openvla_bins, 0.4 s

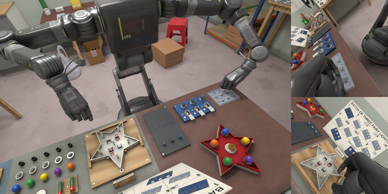R -233 74 592, 8 67 74, 67 52 -54, 17, tips 15 24 124, 15 69 125, 7 43 74, -10 40 66, -21 39 60. L 464 -51 844, 6 68 73, 92 -31 22, 4, tips 18 -33 106, 18 -61 108, 6 -43 74, -10 -40 66, -22 -39 60. Base. Camera 1420, -8 -67 -74

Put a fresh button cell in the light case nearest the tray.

128 128 128 128 128 128 44 128 128 128 128 128 128 128 128 128 128 128 128 128 128 128 128 130 129 128 128 128 10 128 128 128 128 128 128 128 128 128 128 128 128 128 128 128 128 128 128
